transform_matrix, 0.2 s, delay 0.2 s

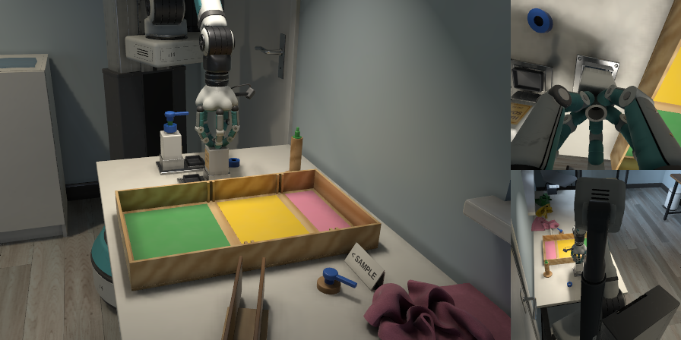R 602 -201 122, 1 -1 -100, 42 -91 1, 18, tips 0 -17 146, 17 -6 146, 10 14 146, -10 14 146, -17 -5 145. Base. Camera 1546 -939 543, -68 63 -39, 67 74 3
matrix: 0.907 0.420 0.012 0.602 0.420 -0.907 -0.008 -0.201 0.007 0.012 -1.000 0.122; gripper: 0.018; thumb: 0.000 -0.017 0.146; index: 0.017 -0.006 0.146; middle: 0.010 0.014 0.146; ring: -0.010 0.014 0.146; little: -0.017 -0.005 0.145
base: 0.000 0.000 0.000

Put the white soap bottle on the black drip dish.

matrix: 0.908 0.420 0.002 0.600 0.420 -0.908 -0.003 -0.201 0.000 0.004 -1.000 0.119; gripper: 0.015; thumb: 0.000 0.009 0.129; index: -0.016 0.006 0.121; middle: -0.011 -0.016 0.119; ring: 0.011 -0.015 0.119; little: 0.015 0.005 0.121
